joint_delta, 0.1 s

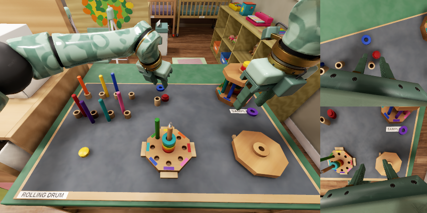R joints 133 56 -102 124 -109 106 21, 447 -226 190, 14 3 -99, 21 -98 0, 51. L joints 109 13 -97 75 -119 78 12, 645 0 101, 35 -21 -91, -51 -86 0, 36. Torso joints 226. Base. Head 0 46. Camera 197 0 439, 69 0 -73, 0 -100 0

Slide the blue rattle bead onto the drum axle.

R500501500500500500499500 L462462505393483444500500 B500500500
